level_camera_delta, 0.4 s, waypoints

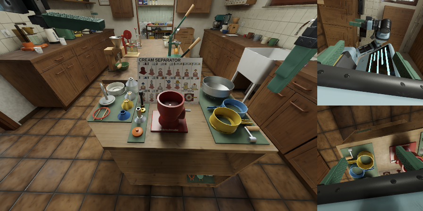R 273 99 167, 0 100 0, -100 0 0, 110. L -86 -46 184, 99 11 -5, 10 -99 -11, 110. Base. Head 0 42. Camera 1288, 0 67 74, 100 0 0

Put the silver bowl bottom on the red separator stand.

R500499500 L441586525521500548500
